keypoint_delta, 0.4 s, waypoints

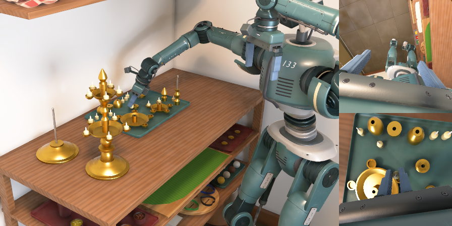R -159 858 1804, -41 91 9, 20 0 98, 17. L 277 453 1202, 0 100 0, -44 0 90, 110. Base. Camera 921, 1 45 89, 100 -2 0

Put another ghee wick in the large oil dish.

R514507502501499504499499495 L500500500 B500500500
